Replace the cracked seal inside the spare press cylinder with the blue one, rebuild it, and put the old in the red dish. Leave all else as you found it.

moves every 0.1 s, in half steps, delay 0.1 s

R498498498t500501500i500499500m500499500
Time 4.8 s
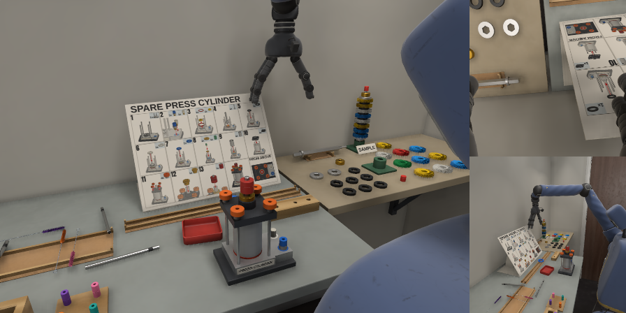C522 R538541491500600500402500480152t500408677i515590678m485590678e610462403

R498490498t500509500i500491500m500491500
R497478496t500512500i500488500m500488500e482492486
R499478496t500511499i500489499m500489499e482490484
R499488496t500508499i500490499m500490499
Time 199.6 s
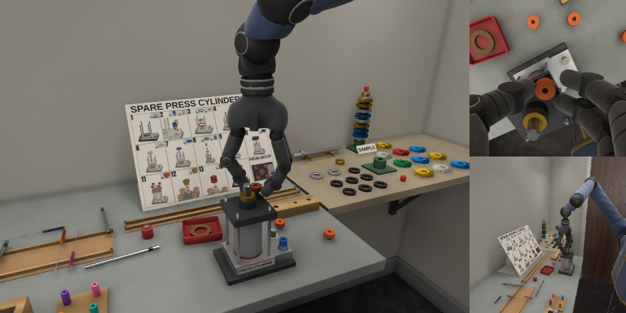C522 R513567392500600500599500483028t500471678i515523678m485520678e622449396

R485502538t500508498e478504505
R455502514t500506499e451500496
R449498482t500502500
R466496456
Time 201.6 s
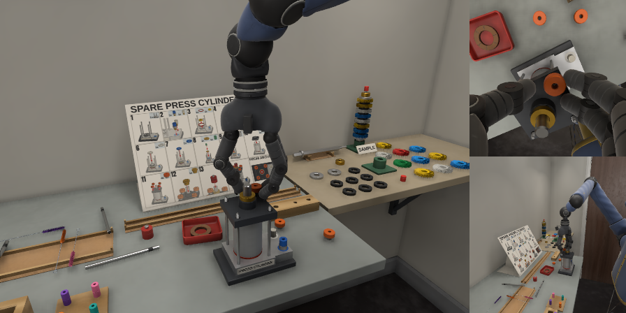C522 R509567389500600501599500483029t500475677i515526679m485526678e617449395

R535498538
R533500534
R526500517t500510498
R500500518t500512497
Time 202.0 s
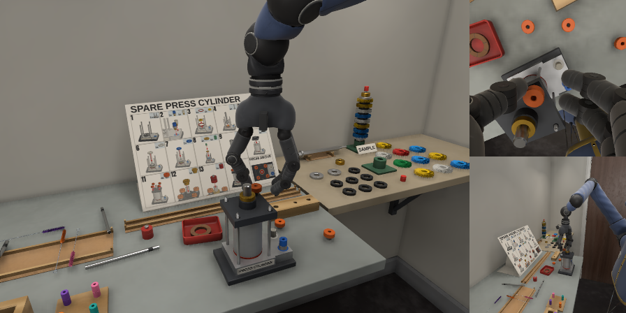C522 R516567394499600500599501483037t500465678i515525678m485524678e625451397

R469500528t500513497e464500501
R451500514t500507498
R452498486t500499500
R470498458
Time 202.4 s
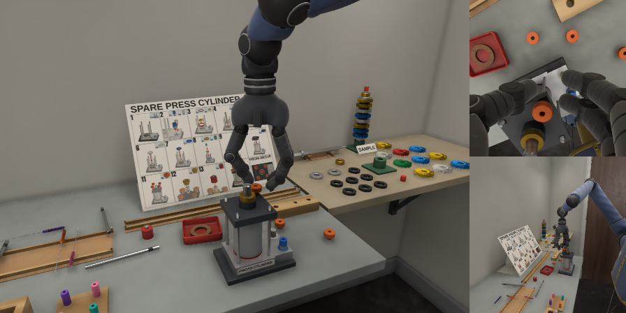C522 R512568399500600500599500483024t500478676i515525678m485524678e620451397

R488498441t500496501
R511498448t500498501m500492498
R531498474
R540498511e541502505
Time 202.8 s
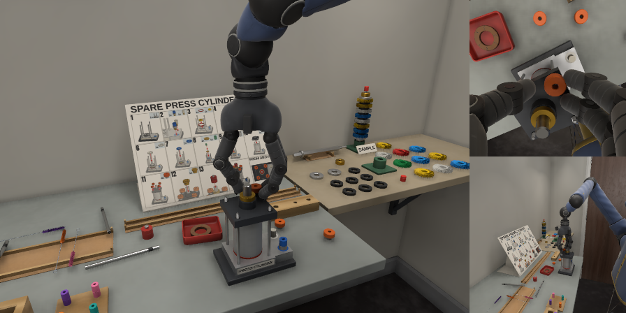C522 R509567389500600501599500483029t500474676i515526679m485525678e617450396

R537498537m500500501e539504505
R532500532m500500501
R524502517t500511498
R499500520t500513497
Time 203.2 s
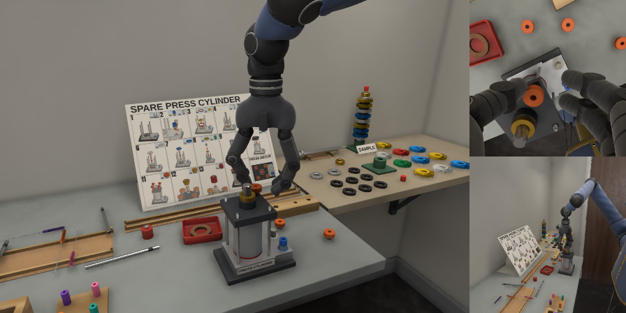C522 R516567394499600500599501483037t500465679i515525678m485524679e625450397

R472500530t500514497
R453500514t500506498m500500499
R452500486t500499500
R468498456t500496501e466494490
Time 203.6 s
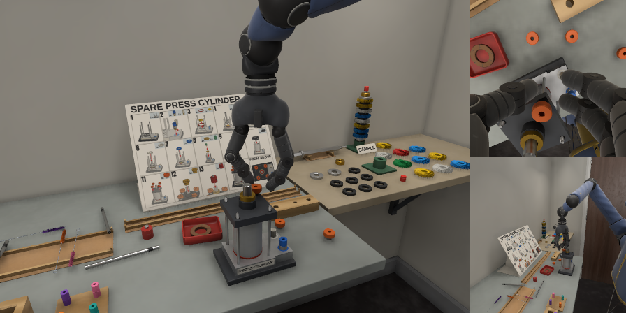C522 R512568399500600500599500483024t500478676i515525678m485524679e621451398

R488496439
R511498448m500492499
R531498476
R538498511m500499500
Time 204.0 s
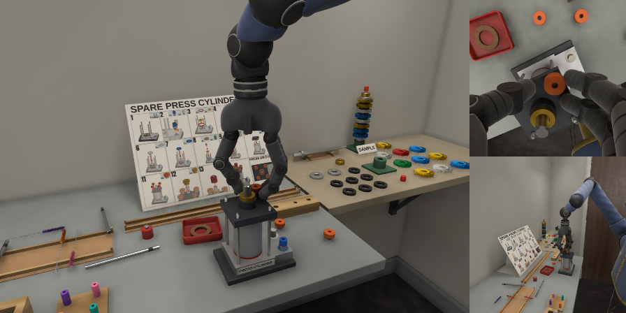C522 R509568389500600501599500483029t500474677i515526679m485525678e617450396

R537498537
R532500532
R524502517t500511498
R499500520t500513497e492500499
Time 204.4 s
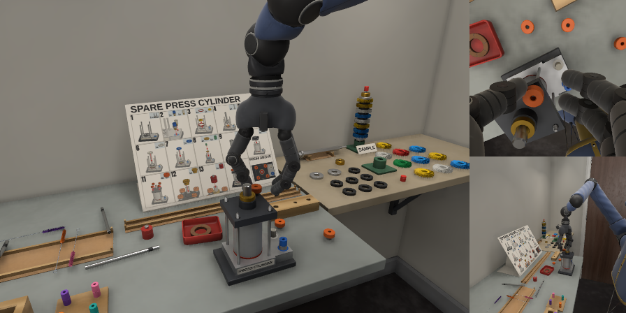C522 R516567394499600500599501483037t500465678i515525678m485524678e625451398

R472500530t500513497e466500499
R453500512t500506498
R452498484t500499500
R466498456t500496501
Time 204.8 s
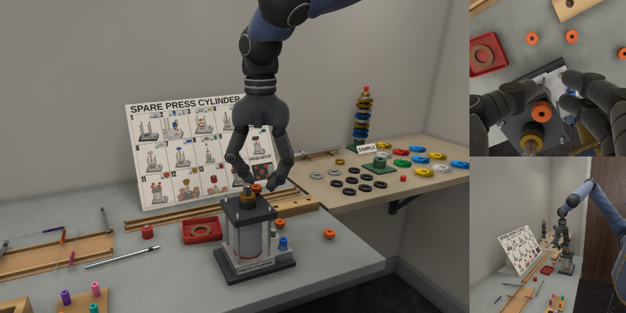C522 R512568399500600500599500483024t500478675i515525678m485524678e620451398

R488498441
R512498450m500492498
R531498474m500496499
R538498509m500499500e541502505
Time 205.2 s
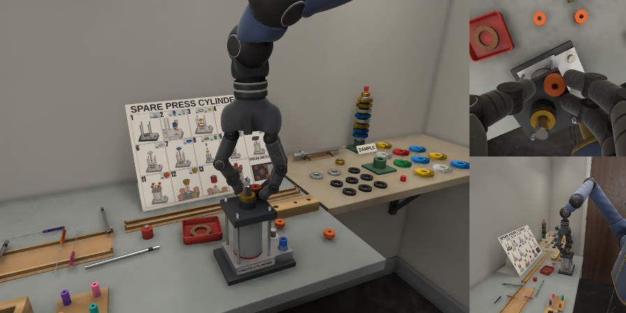C522 R509568389500600501599500483029t500474676i515526679m485525678e617450397

R537498537e539504507
R533500534t500505499e531504508
R526502517t500511498e521504505
R499500520t500513498e494504503
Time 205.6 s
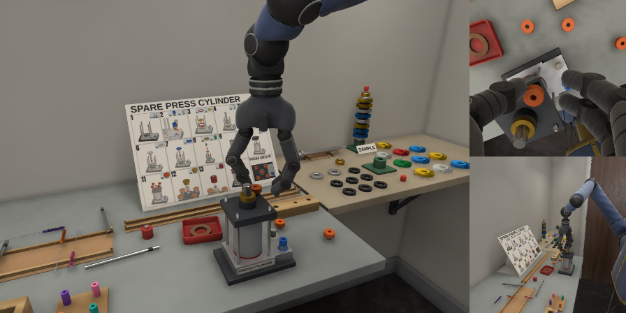C522 R516568394499600500599501483037t500465678i515525678m485524678e625451398

R472500530t500513497
R453500514
R454498486t500499500
R479496462t500496501
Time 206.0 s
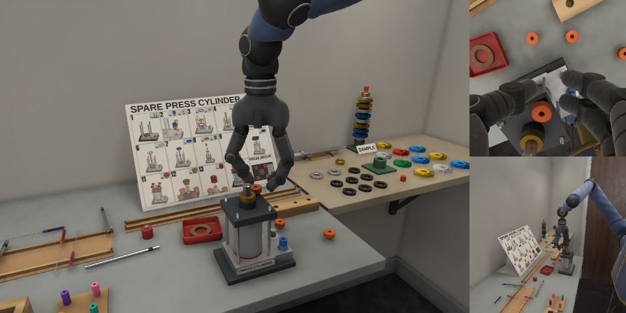C522 R512568399500600500599500483024t500478676i515525678m485524678e620451398

R504492451
R509494464m500494499
Rm500498499
hold
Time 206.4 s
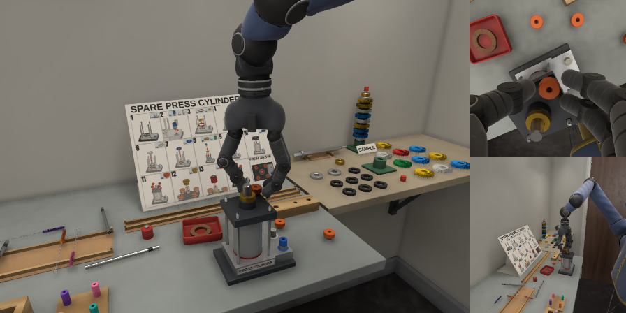C522 R510567391500600501599500483028t500474676i515525678m485525678e619450397

R498498498
R504498497
R529500508e531500502
R549502522e549502506
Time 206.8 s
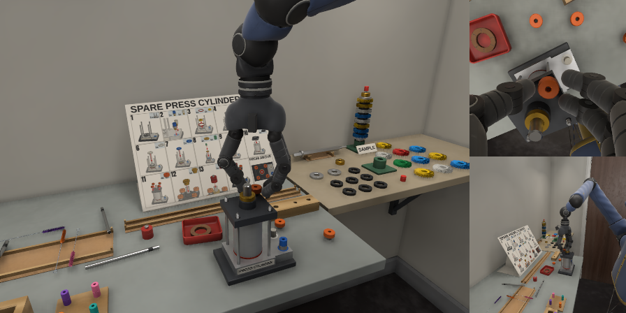C522 R511567391500600500599500483028t500474676i515525678m485524678e619451398

R525502535e521506509
R487502536t500509498e481508507
R465498493t500506499e462500499
R467494448t500502500e467494492
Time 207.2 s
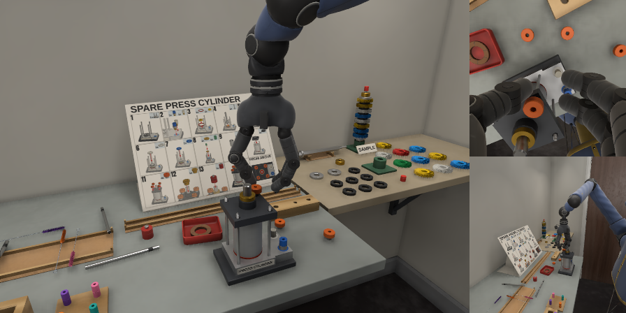C522 R515568398499600500599500483029t500473677i515525678m485524678e623451399

R482494452
Rt500499500
hold
R500500500
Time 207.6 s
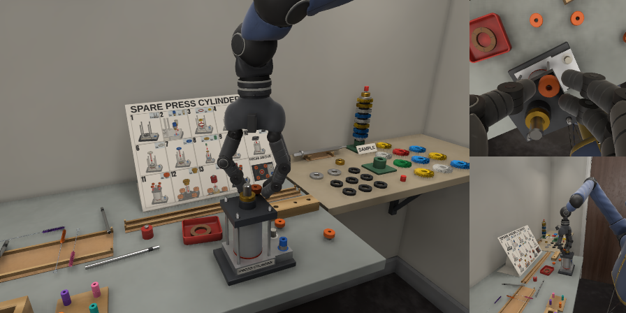C522 R510567391500600501599500483027t500475677i515525678m485524678e619450397

R499498496500494500500t500503500i500497500m500497501
R497498496500468500500t500503499i500497499m500498500
R497500496500440500500t500503500i500498500m500498500
R499500496500428500500t500504499i500496499m500497499e498486482
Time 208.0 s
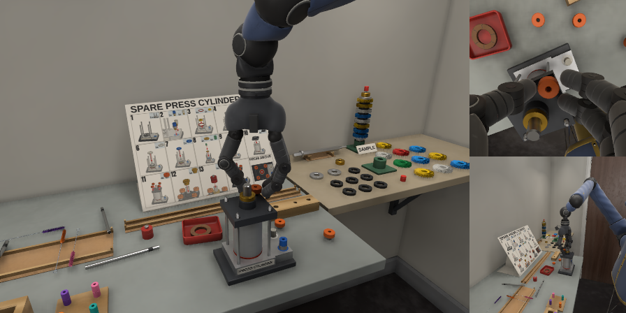C522 R510567391500600500600500494024t500476676i515523678m485523678e619450397

R499500496500430500500t500502500i500497500m500497500
R497498496500454500500t500504500i500496500m500496500
R498500498500480500500t500498501i500496501m500496501
R498498498500498500500i500501500m500496500
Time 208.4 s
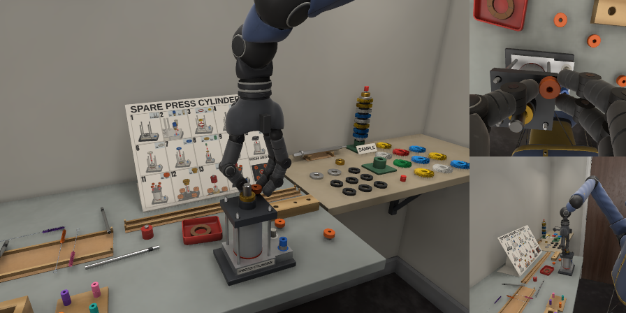C522 R510568391500600500592500539018t500479676i515520678m485520678e618447393

R497498496500512500500t500502499i500498499m500499499
R496498497500544500500t500508498i500495498m500497498
R496498499502578500500t500512496i500491497m500493497e501516520
R498498500502594500500t500512495i500489496m500491496
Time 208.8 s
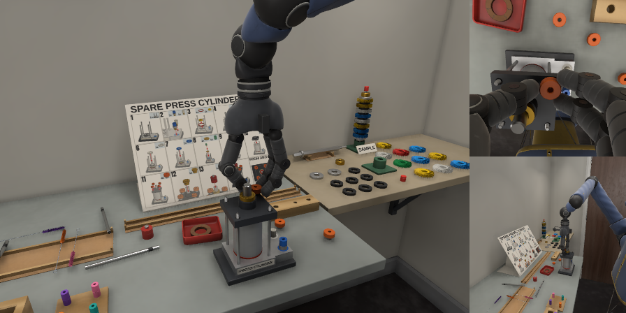C522 R510568391500600500596500528016t500480676i515519678m485518678e618448395

R498496500500596500500t500512495m500490496e501522524
R498498500500596500500i500488496m500490497
R500496500500590500500
R500496498500556500500m500491497
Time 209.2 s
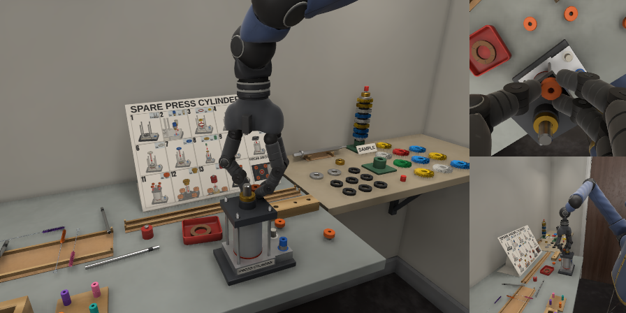C522 R510568392500600500590500457013t500482675i515518678m485516677e618453400

hold
Rt500510497i500491497m500493498
R497498496502500500500t500509497i500492497m500494498
Rt500510496i500490496m500493497
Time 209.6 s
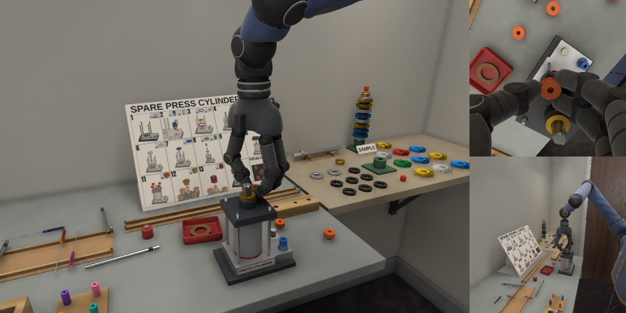C522 R510568392500600500577500436013t500481676i515518678m485516677e618455402

Rt500512495i500489496m500492497
Rt500510497i500491497m500493498
Rt500503499i500497499m500498499
Rt500499500i500501500m500501500
Rt500498500i500502500m500502500
Rt500497500i500503500m500503500
Rt500496500i500504500m500504500
R500498498t500496500i500504500m500507500
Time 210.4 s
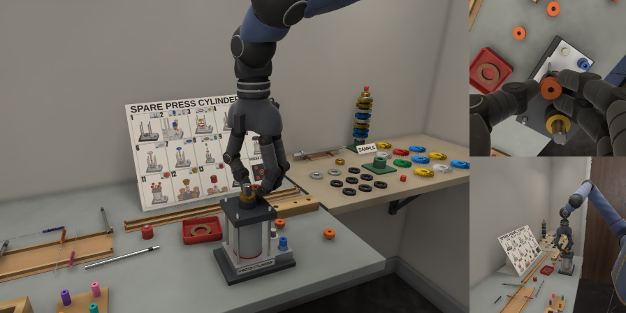C522 R510568392500600500577500436018t500479676i515521678m485518677e618454402

Rt500496501m500507501
hold
Rt500499500m500501500
R498496498
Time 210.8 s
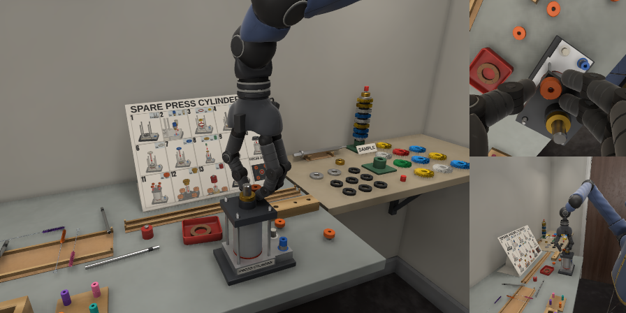C522 R510568392500600500577500436028t500474677i515525678m485525678e618454402

R498482498m500499500e503490492
R500466498e506484483
R499444504t500499500e511480476
R495432521500496500500e508478473
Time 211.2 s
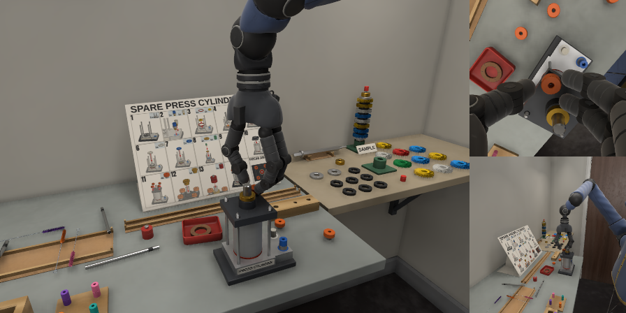C522 R510563392500600500577500436028t500475676i515525678m485525678e619452399

R488452558500478500500e495484480
R481496587500462498500e479500497
R483548583500466498500e471520522
R488586558502478500500e473536542
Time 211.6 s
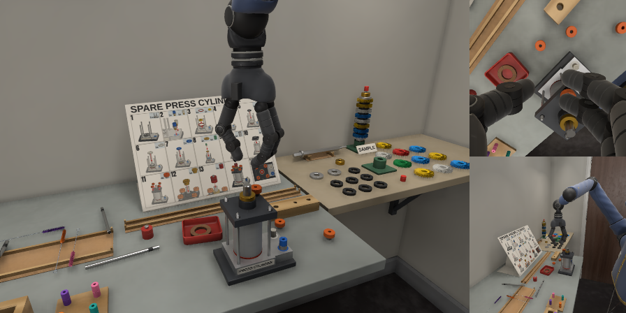C522 R507557406500600500588500452028t500474677i515525678m485525678e618449396

R493606527502488502500e479546553
R499614504e479552555
R501606496e481550551
R501592496e481546543
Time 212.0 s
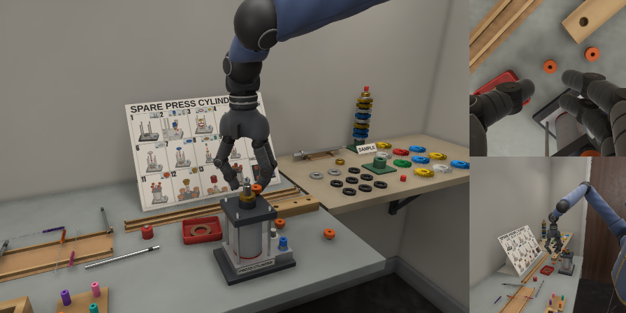C522 R506581412500600500591499459029t500474677i515525678m485525678e613458405

R499566496
R499540496
R499516496
R499504496
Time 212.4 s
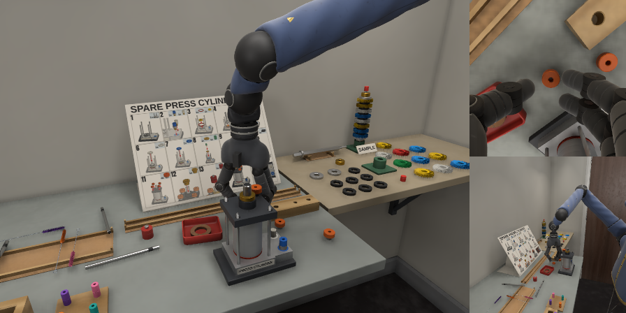C522 R506593412500600500591500458029t500474677i515525678m485525678e609465412

hold
hold
R500506498
R500516498
R500524498
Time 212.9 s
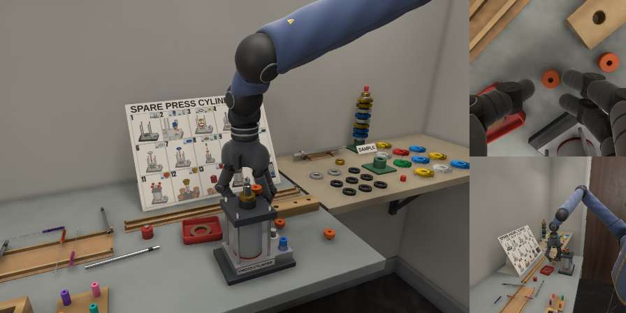C522 R506594412500600500591500458029t500474677i515525678m485525678e609466413

R500526498
R499522496
R498516498t500504500i500495500m500496500
R500508498t500512500i500488500m500488500
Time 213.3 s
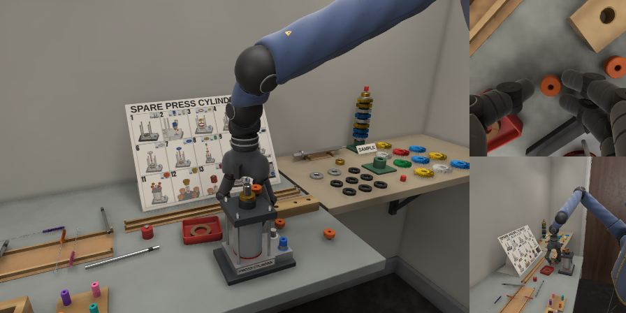C522 R506600412500600500591500458029t500474677i515525678m485525678e608469415

Rt500504499i500497499m500497499
Rt500502500i500497500m500498500
Rt500503499i500497499m500498500
R498498498t500509498i500492498m500493499
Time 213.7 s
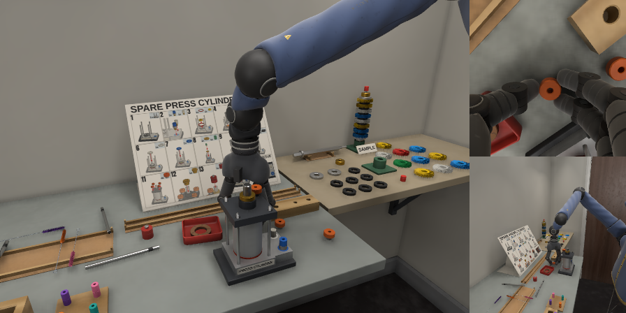C522 R506601412500600500591500458018t500479676i515520678m485519678e607470416

Rt500513496i500489497m500490497
hold
Ri500490496
hold
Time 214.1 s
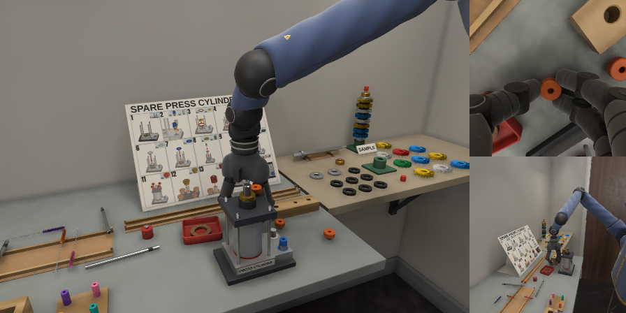C522 R506601412500600500591500458013t500482676i515518679m485516678e607470416

hold
R500484498
R500466498e504484487
R500442498e511472476
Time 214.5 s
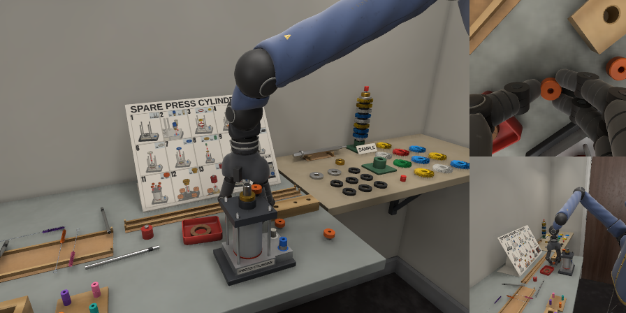C522 R506600412500600500591500458013t500482676i515518678m485516678e608469415

R497422496e516466470
R498402498e519460463
R497388496500500498500i500489497m500491497e518454455
R496384488t500513495i500488496m500490496e516452450
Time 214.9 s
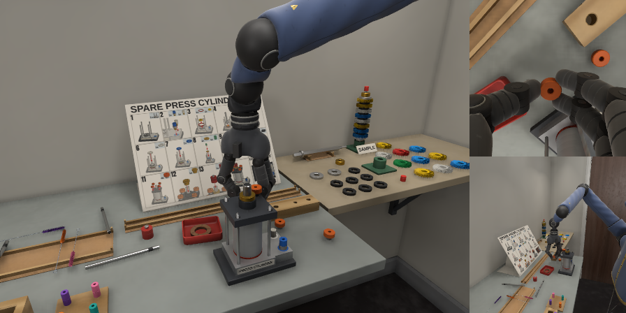C522 R506584412499600500591501458013t500482676i515518678m485516678e612461408

R495386476t500514494i500487496m500489496e513452448
R492396455500494498500t500515494i500487495e507454447
R487410429500486498500e501458447
R484432409500482498500e496464452
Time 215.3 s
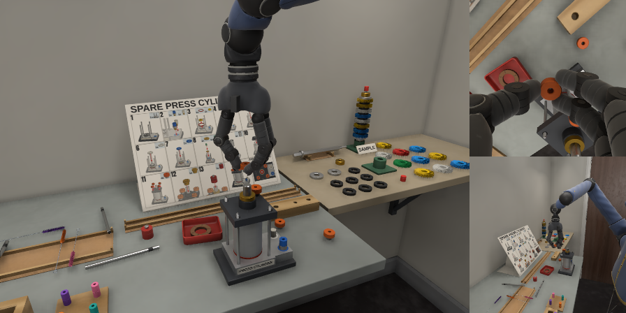C522 R505560407500600500592500460012t500482676i515518678m485516678e616450397

R482452395500480500500e493472459
R483468387498476500500e490478467
R483482389498476498500
R486510409498482500500
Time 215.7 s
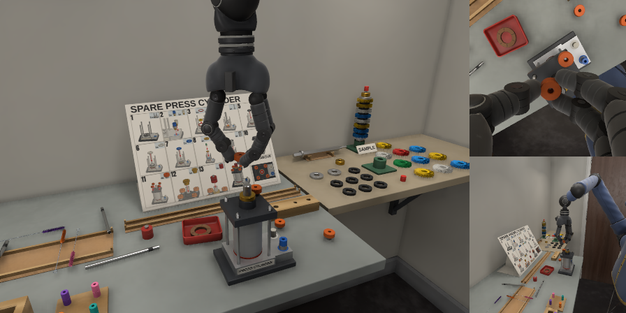C522 R502549385500600501597500474012t500482676i515518678m485516678e614443386

R489538435498490500500
R496544466
R496536486t500512495i500488496m500491496
R499520494t500511496i500490496m500492497
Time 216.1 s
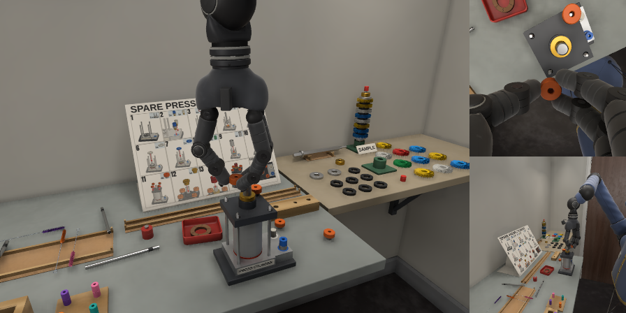C522 R500554371500600501599500483012t500482676i515518678m485516678e610444387

Rt500510496
hold
hold
R498508498
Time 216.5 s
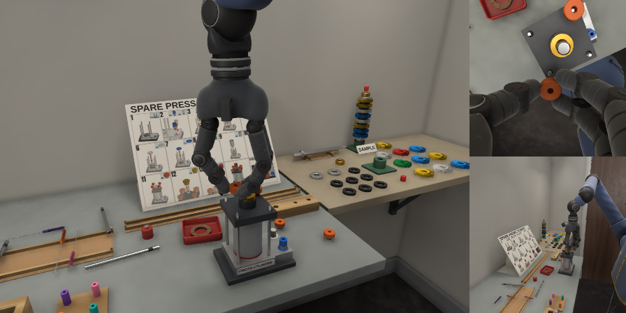C522 R500557370500600500599500483013t500481676i515518678m485516678e609445389

R500520498
R500530500500498500500e492510513
R500536500e492512513
R500530498
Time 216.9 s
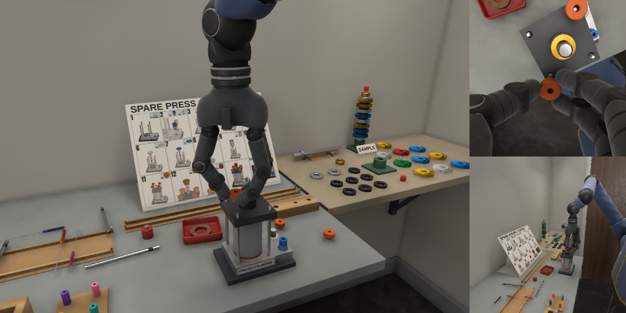C522 R500561371500600500599500483013t500481676i515518678m485516678e608446390

R500520498
R499512496
R499512496500506500500
R500506498500532500500
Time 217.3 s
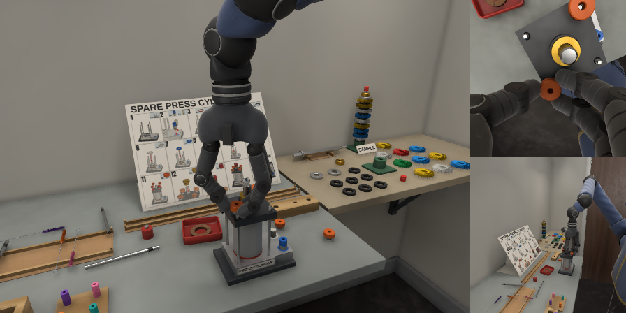C522 R500566371500600500599500484013t500481676i515518678m485516678e607448393

R500502500502560500500
R500498500502574500500t500511496e498516518
R500498498500576500500t500513495i500489497m500491497
R500498498500576500500t500515494i500488496m500490496e499516520
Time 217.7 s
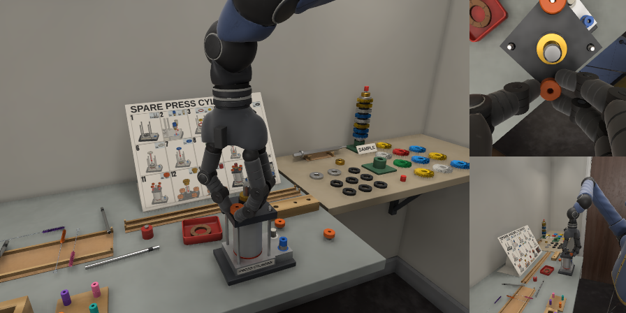C522 R500567371500600500585500448013t500481676i515518678m485516678e606451396

R500498500500576500500i500487496m500489496
R500500498502574500500i500487495
R502498498502570500500e496514517
R499494496500544500500
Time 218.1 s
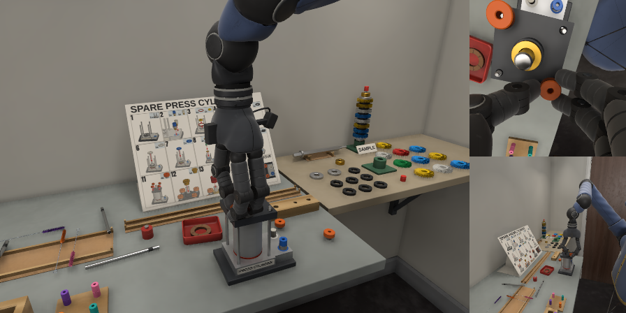C522 R501567371500600500543500410012t500482676i515517678m485516678e606455401

R499492496
R500490498
hold
R499492496
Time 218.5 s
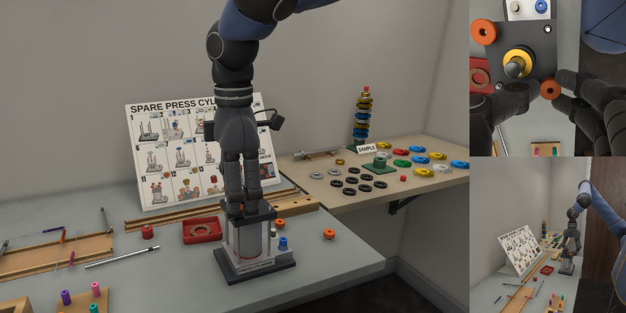C522 R501567371500600500525500403013t500481677i515517678m485515678e606456402

hold
Rt500512495i500491497m500492497
R498494498500498498500t500504499i500497499m500497499
R496494497500490498500t500499500i500501500m500501500
R497496494500464500500t500498500i500502500m500502500
R497496494500438502500t500497500i500503500m500503500e504486483
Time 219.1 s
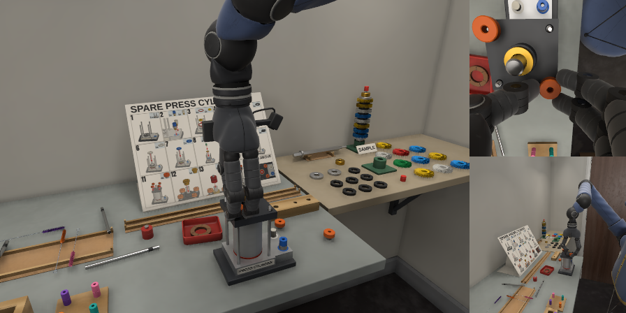C522 R501567371500600500532500405016t500479677i515519679m485516678e605455401

R499498494500424500500t500497499i500504499m500505500
R495498493500424500500t500495499i500505499m500507500
R464500487500452500500
R441502480t500498500i500502500e443498481
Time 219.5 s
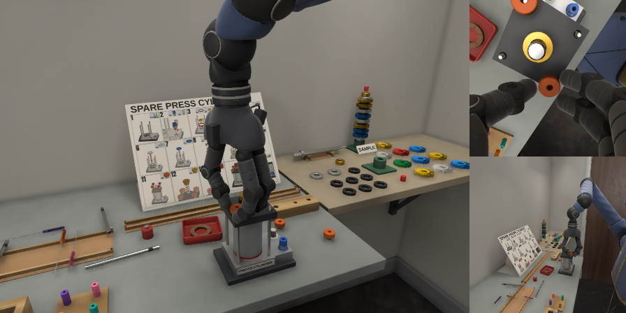C522 R499567370500600500575500434026t500475676i515524678m485522678e605452398

R470502470
R520500469i500490498
R554496493
R557496521i500498500
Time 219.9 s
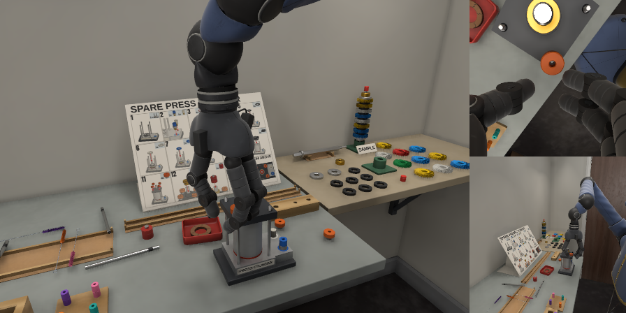C522 R497567365500600500577500436028t500474676i515525678m485524678e600451395

R544498524
R529502518i500501500
R498502512t500509498e496500499
R463502509t500511498
